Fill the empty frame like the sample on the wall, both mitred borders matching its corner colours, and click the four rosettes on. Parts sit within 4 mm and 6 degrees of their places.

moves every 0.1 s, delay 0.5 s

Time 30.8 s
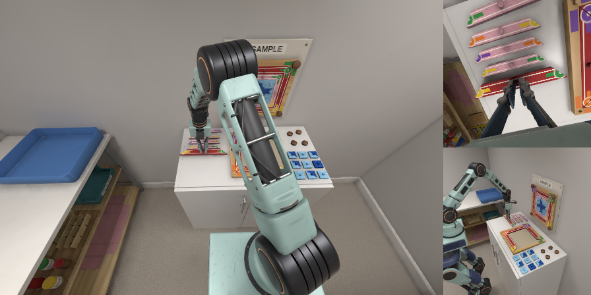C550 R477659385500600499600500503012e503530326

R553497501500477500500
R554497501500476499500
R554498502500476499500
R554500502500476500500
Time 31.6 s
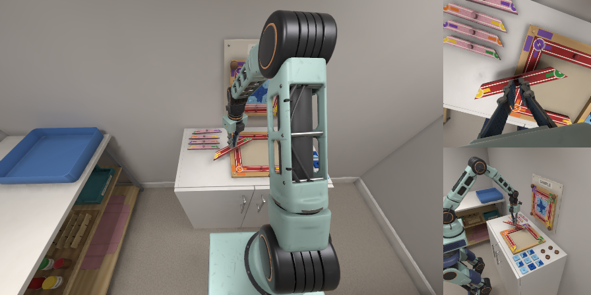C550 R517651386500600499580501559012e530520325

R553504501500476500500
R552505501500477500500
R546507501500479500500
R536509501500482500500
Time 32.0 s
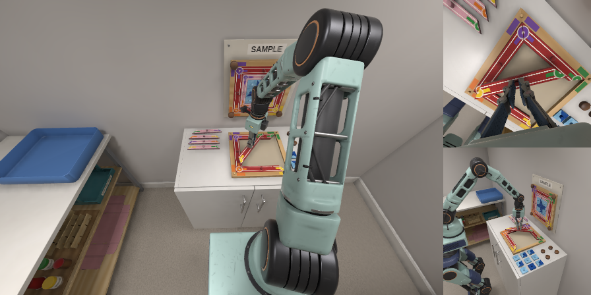C550 R541652387499600499554501584012e546521324

R524508501501487499500
R514506501501493499500
R506503500500497499500
hold
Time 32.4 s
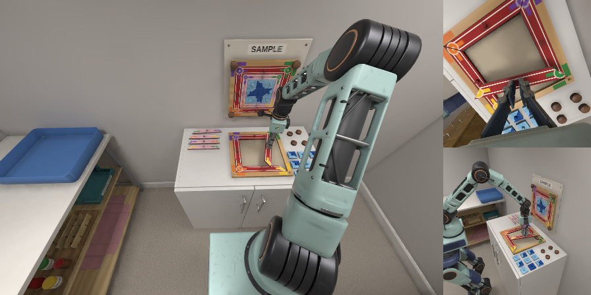C550 R562653387500600499523501597012e561525322

R500499500500500500500
hold
R500500500
hold
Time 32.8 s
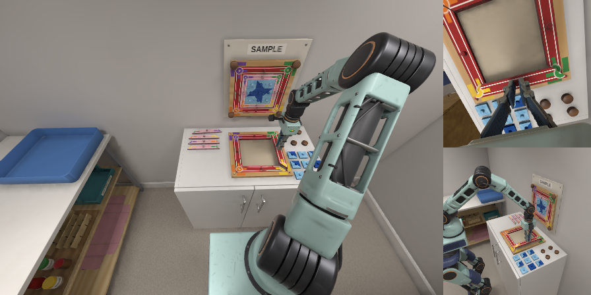C550 R576656387500600499499501600012e569529322

hold
R499504500500499500500
R498507499
R498507499
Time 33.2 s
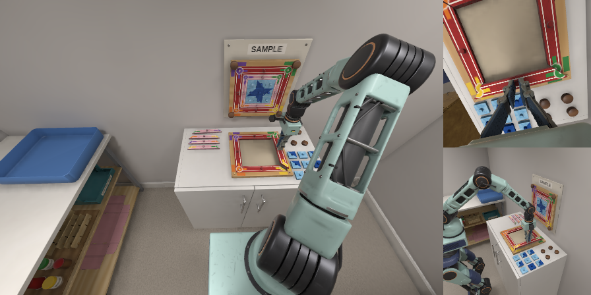C550 R577657387500600499498501600012e569529322

R499505500
R500504500
R501504500
R500504500
R500504500
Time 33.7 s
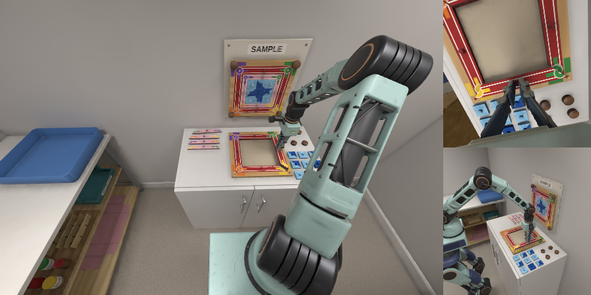C550 R577658387500600499497501600012e569530323

R500504500
R500504500
R500503500
R500502500
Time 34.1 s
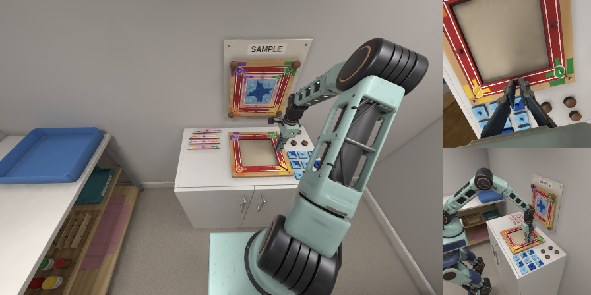C550 R576661387500600499497501600012e570531324

hold
hold
hold
hold
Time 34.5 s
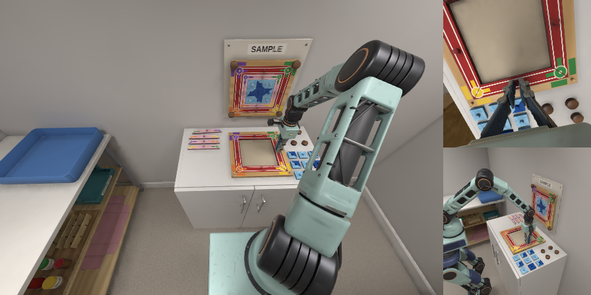C550 R576663387500600499497501600012e570532324

hold
R501501500
hold
hold
R501502500500500500510
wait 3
R500499500
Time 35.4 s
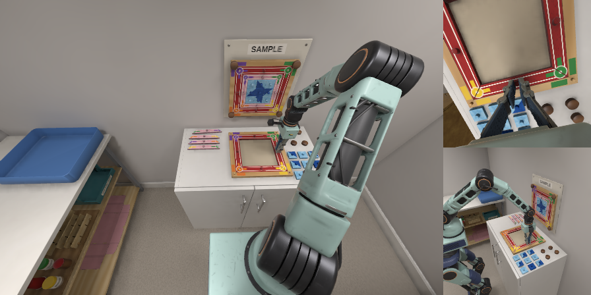C550 R577663387500600499497501600012e570532325

R500490500
R497481501500500500507
R486480505501500500500
R473486511
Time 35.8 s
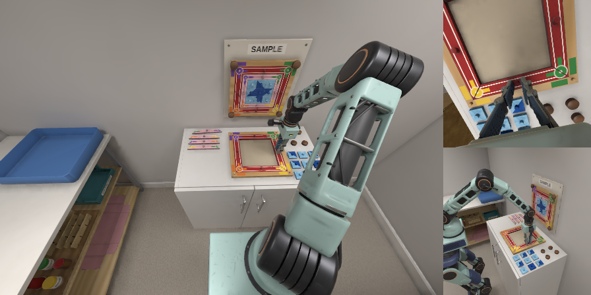C550 R577663387500600499497501600021e570532325

R459491517501500499500
R450493520502500499500
R447494521502500499500
R447496522502500499500
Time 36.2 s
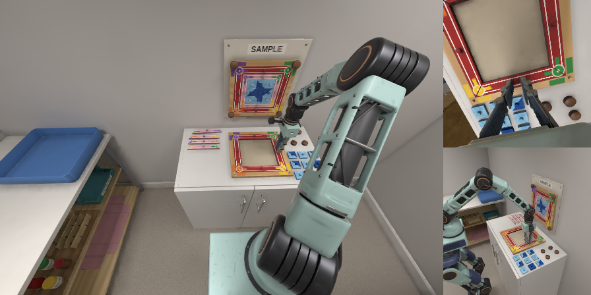C550 R577660387500600499497501600022e569530323

R447498522
R447498521502500500500
R448499521503500500500
R447500521
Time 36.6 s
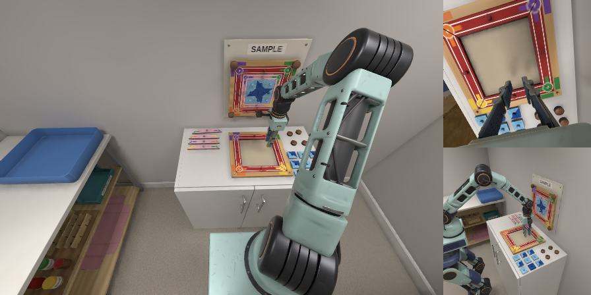C550 R563654393501600501497499600029e560527325

R447501521502500499500
R447501522503500499500
R447502521
R448503521502500500500
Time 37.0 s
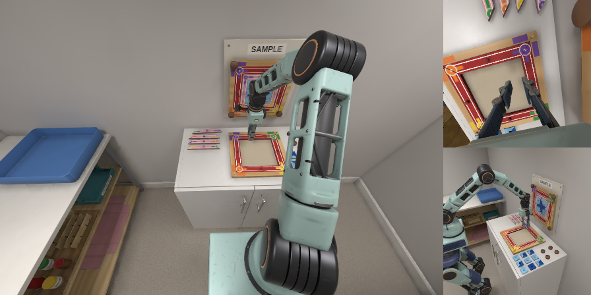C550 R537652404502600504497496600029e547530332

R448504522503500499500
R449505521503500499500
R455507518503500500500
R464509515
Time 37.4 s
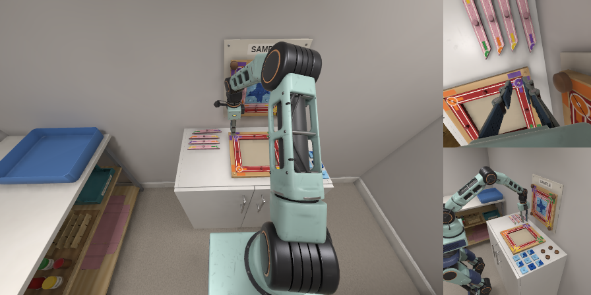C550 R516653412504600506497494600029e534536338

R477507510502500500500
R487506505
R495503502
hold
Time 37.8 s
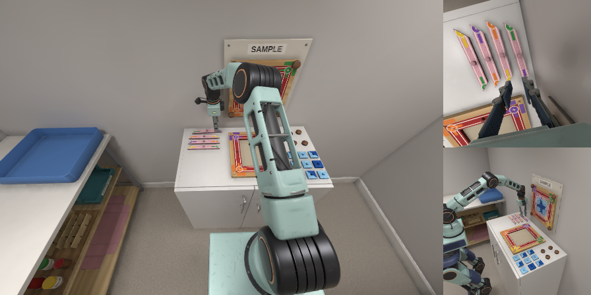C550 R493654422505599509497491600029e519548343

hold
hold
hold
hold
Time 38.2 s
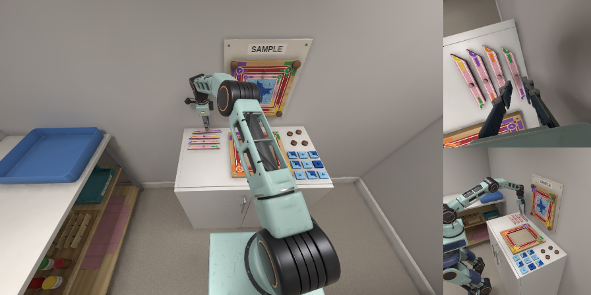C550 R480657427506599511498489599029e511558345

hold
R498506501500501500500
R497512502
R498514502
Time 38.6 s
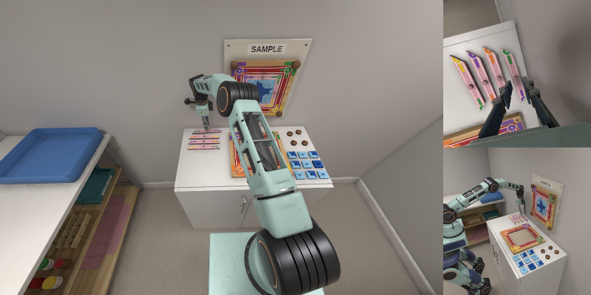C550 R479658428506599512497488599029e510558345

R500511501
R500508500
R500504500501500500472
R500502500
hold
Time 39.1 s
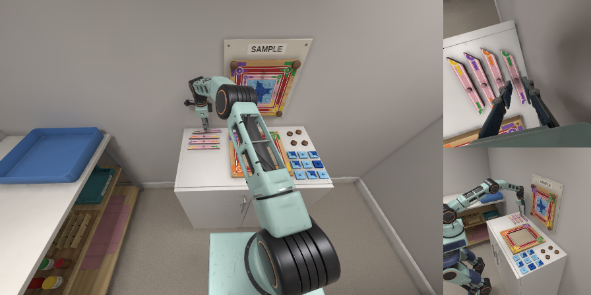C550 R478661428506599511498489599029e510561345

hold
hold
hold
R500500499
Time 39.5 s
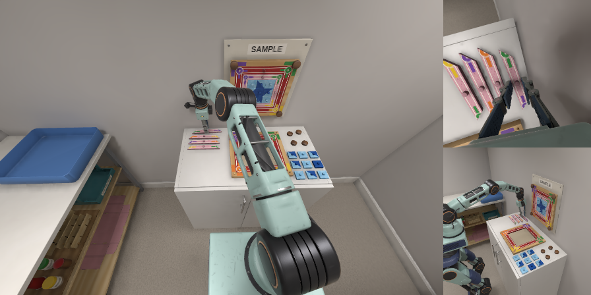C550 R478664428506599512498488599022e509563346

R500489499
R501479499499502500500
R507479497499507500500
R512484494499512500500
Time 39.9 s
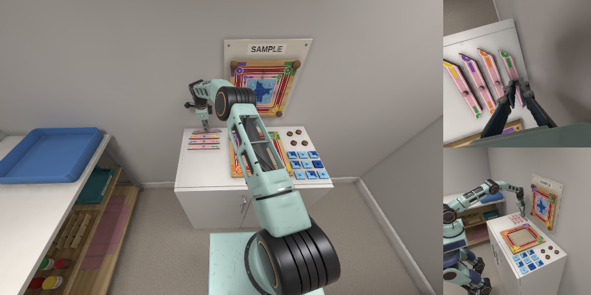C550 R478664428506599513498487599011e509562346

R509492495500509500500
hold
hold
R495504503500495500528
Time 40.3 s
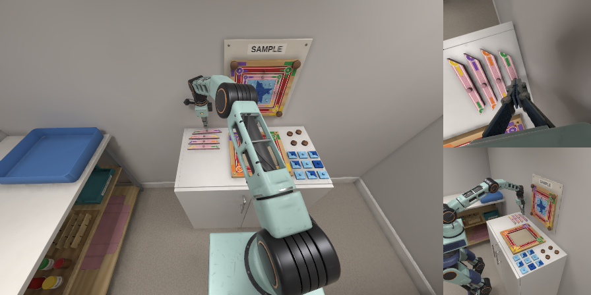C550 R478658428506599512501488599000e510559345

R491506505500491500500
R492507505499491500500
R495506503500494500500
R499504501500497500500
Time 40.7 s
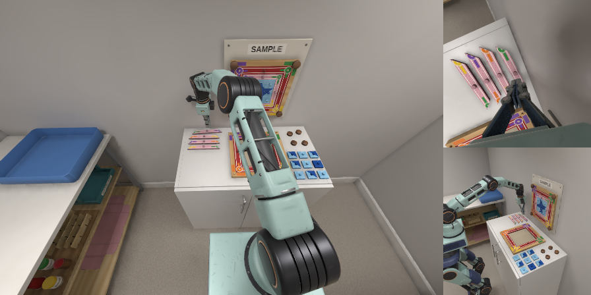C550 R481655426507599512511488599000e511554344

hold
hold
hold
hold
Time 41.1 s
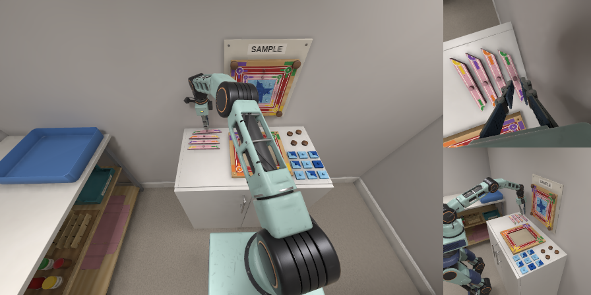C550 R478657428506599511500489599026e510558345

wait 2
R500506499499500503500
R500512498498500506500
R501515498
R500513499
R499509499
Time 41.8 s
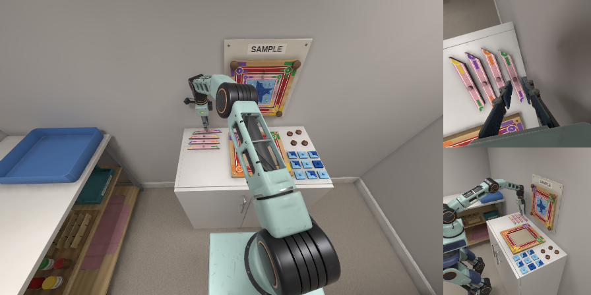C550 R478658428506599512498488599028e510559345

R500504500500500500472
hold
hold
hold
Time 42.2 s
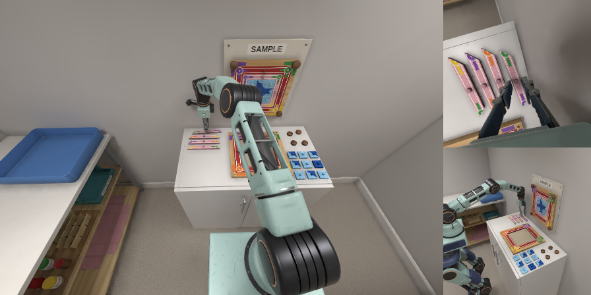C550 R478662428500600510499490599028e512561346

hold
hold
R500498500
R500488500
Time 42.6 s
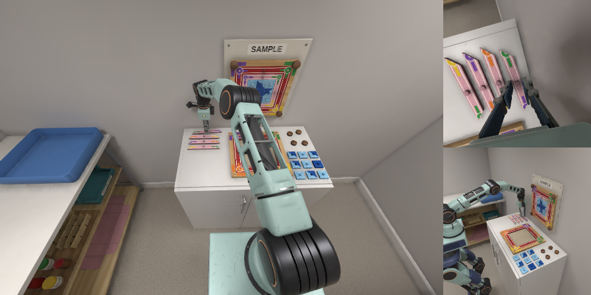C550 R478664427500600510499490600020e512562346

R501477500500501500500
R507477497500507500500
R513484494500514500500
R519490492499522500500
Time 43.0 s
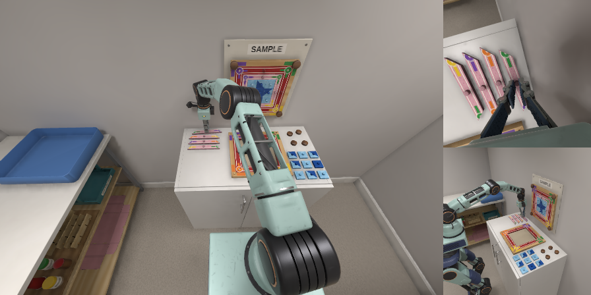C550 R478664427500600510499490600012e512562346

R523492491499529500500
R525495490500533500500
R525497490500534500500
R525498490500533500500
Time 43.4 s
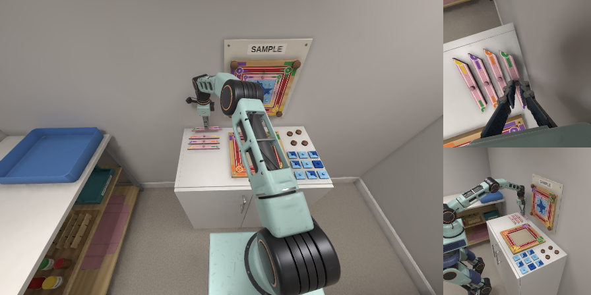C550 R480657427501599510504490599012e513556345

R525498490499533500500
R525498491500534500500
R525499491500533500500
R525499491500533500500
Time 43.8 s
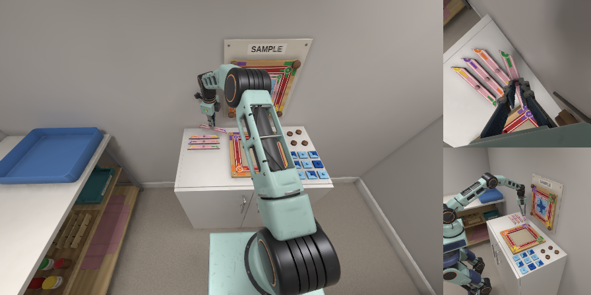C550 R489653423504599509543490590012e515548342

R525499492499533500500
R525499493499533500500
R526501493500533499500
R526501493500534499500
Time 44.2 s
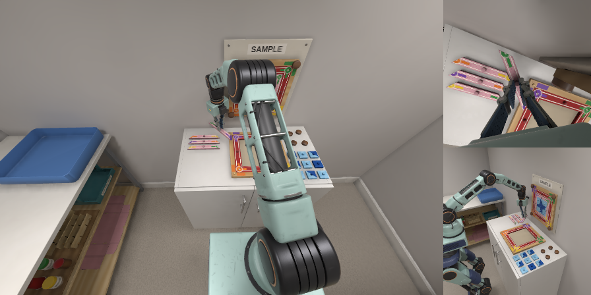C550 R500653419508599506582490556012e516542339

R525500493500533500500
R526501494500533500500
R527501494500533500500
R526501494499533500500
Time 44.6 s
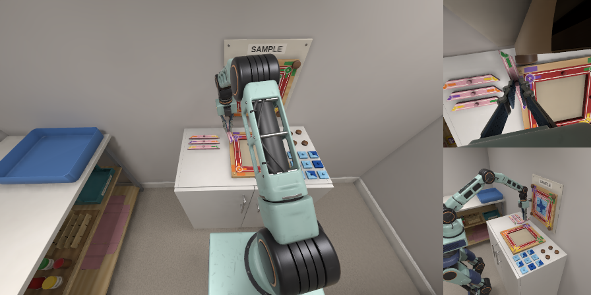C550 R511652415510600501599490509012e518540338

R526501494499533500500
R525502495500532499500
R526503495500533499500
R526503495500533500500
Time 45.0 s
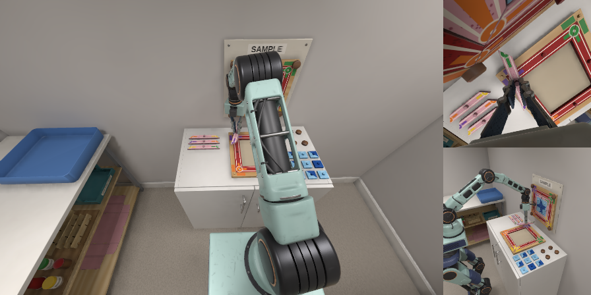C550 R523652412510599496590490458012e519539338

R526503496500533500500
R523504496500530500500
R518506497500525500500
R512507497500517500500
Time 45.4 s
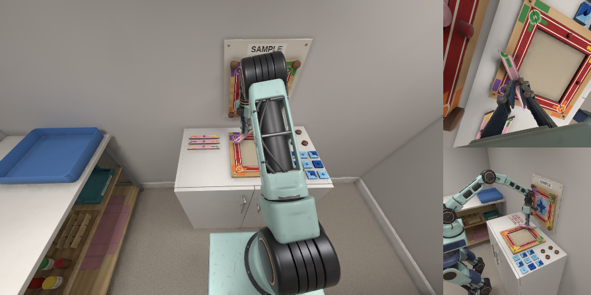C550 R534653409507599491558489420012e523540339

R506506499500509499500
R503503500500504499500
hold
R500500500
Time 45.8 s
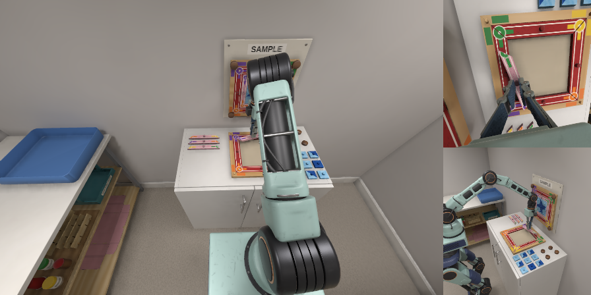C550 R545655407502599489513489401012e527542341

hold
hold
hold
hold
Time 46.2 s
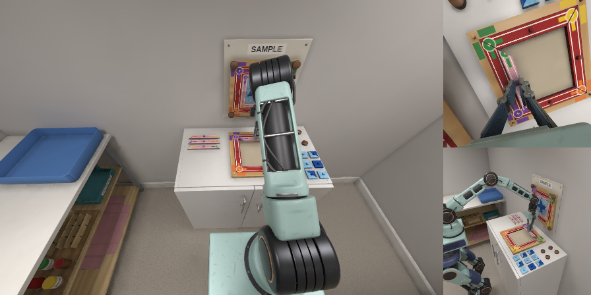C550 R549657407501599488495489401012e528543341

R500503499500501502500
R501506499501502503500
R501506499501502502500
R500504500
R499504500
R500504500
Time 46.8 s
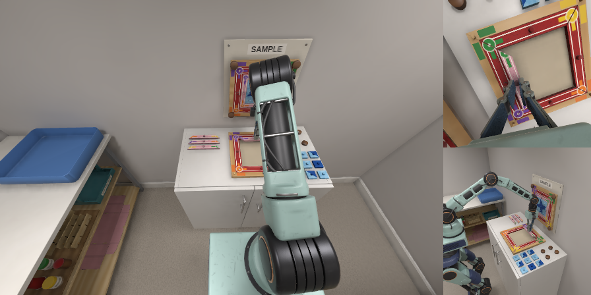C550 R549657407501599489495489401012e528543341

R500504500
R500505500
R500505501
R500504502
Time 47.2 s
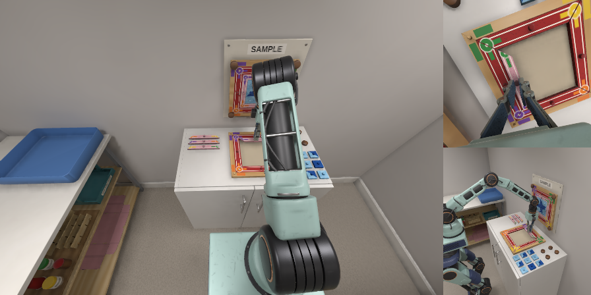C550 R549659406498599490493489401012e530544342

R500503501
R500503501
hold
hold
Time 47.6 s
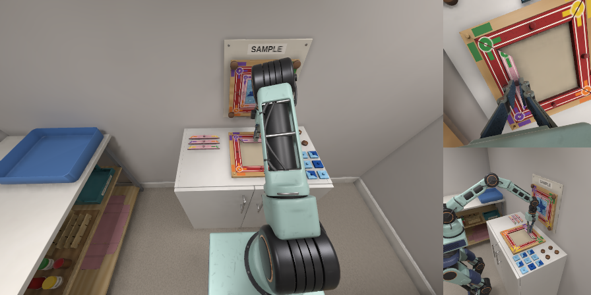C550 R549661406498599489493489401012e530545342

hold
hold
hold
R499502501500500500510
R499500501500500500509
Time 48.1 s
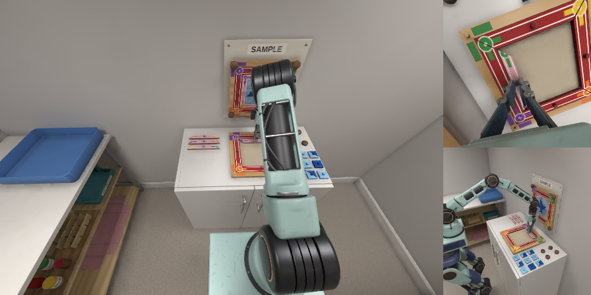C550 R549662407498599489493489401012e530546343

R500491500
R498481499500499500509
R487481499501495500500
R473489499501489500500
R460493498501481500500
R451494498501474500500
R448495499502472500500
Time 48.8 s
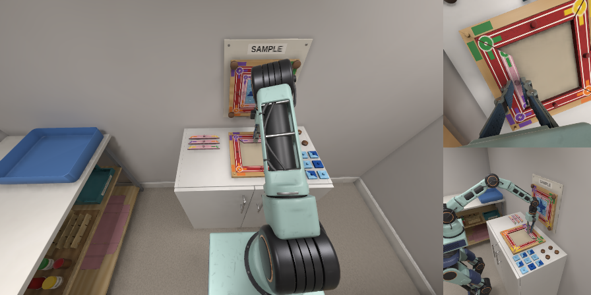C550 R549661407498599489493489401021e530545342

R448497501502472500500
R449498503502472501500
R448500506502472501500
R448501508502472501500
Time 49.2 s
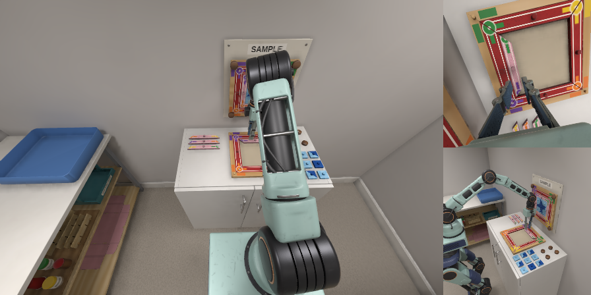C550 R538655406499600491510491401028e524539339

R448502510501472502500
R449503513501472502500
R450505515502473502500
R456507514502475502500
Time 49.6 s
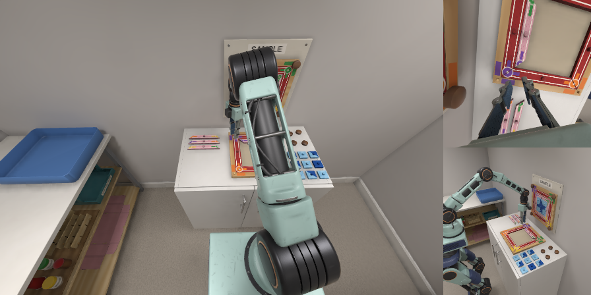C550 R515653407502600494551494414028e515537336

R465508512501479502500
R477508508501485502500
R487507504501492501500
R495503502
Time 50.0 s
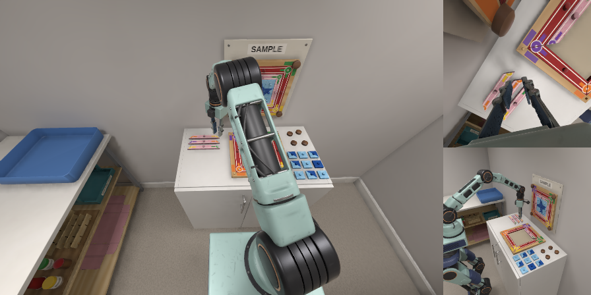C550 R492654412502600497583496444028e507543338

hold
R501500500
hold
hold
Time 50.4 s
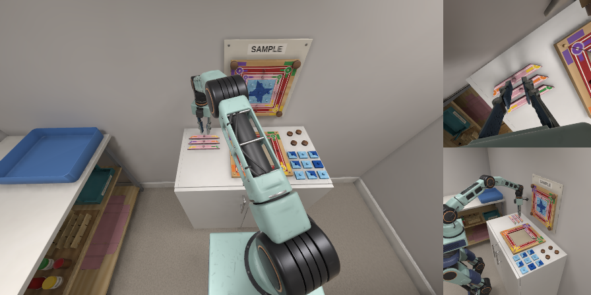C550 R477657417501600499596499473028e503554341

hold
hold
R499507500499499501500
R499513500
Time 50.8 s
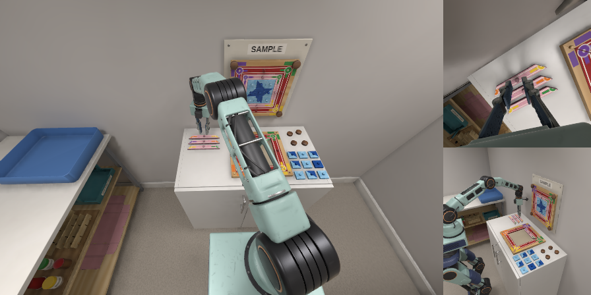C550 R475658417500600499597500475028e502555341

R500515500
R499511500
R500508500
R500505500
R500502500
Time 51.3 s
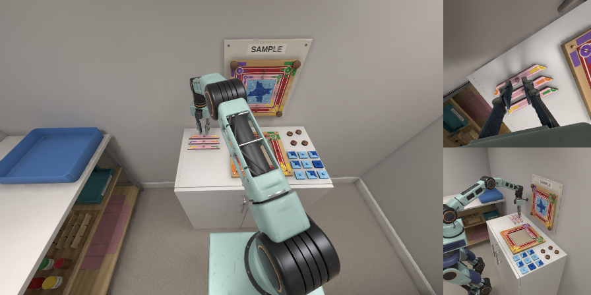C550 R475660417499600498597500476028e502556342

hold
R500500500500500500472
hold
hold
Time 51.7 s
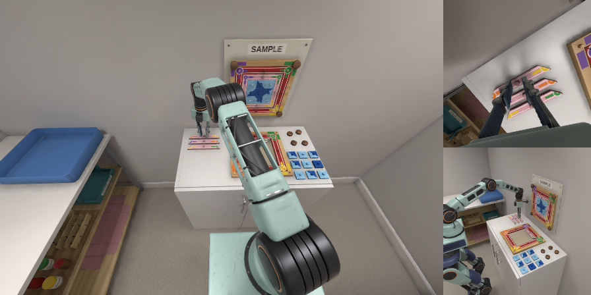C550 R475665417499600498597500476028e502559342

hold
hold
hold
R500498500
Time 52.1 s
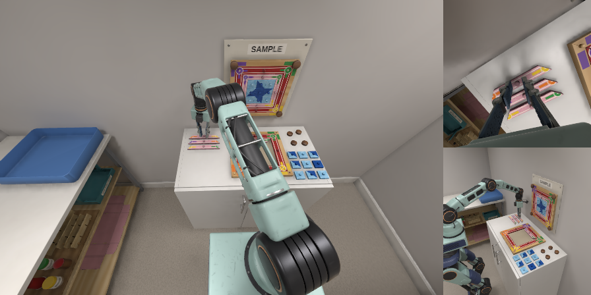C550 R475665417499600498597500476025e502559342

R500488500
R502477499
R512475492
R524481485
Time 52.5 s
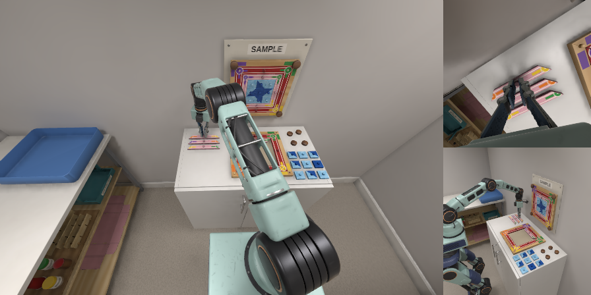C550 R475665417499600498597500476012e502559342

R535486478
R542490472
R546493469
R546496470
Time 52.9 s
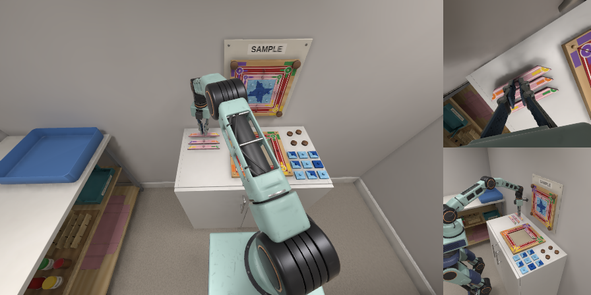C550 R475660417499600499597500476012e503556341

R546498470
R545498470
R546499470
R546501470
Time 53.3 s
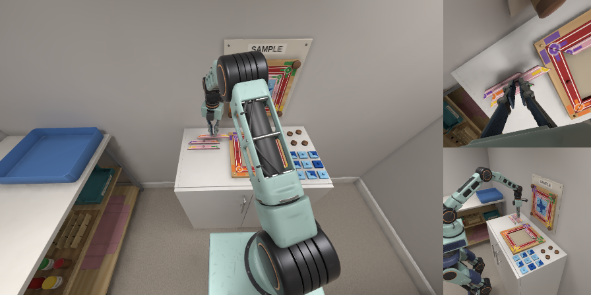C550 R492653406499600499597501476012e510538335

R545502470
R545502470
R546503470
R545505471
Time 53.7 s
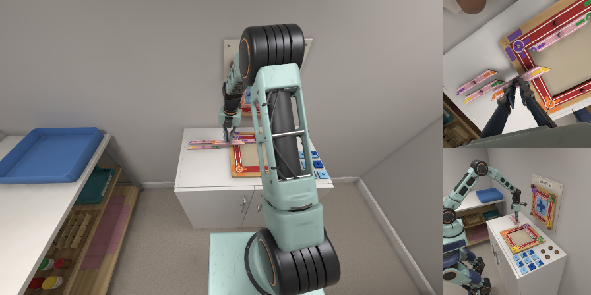C550 R512652392499600499597501476012e520525328

R539507475500501499500
R531509479
R520508486
R511506493
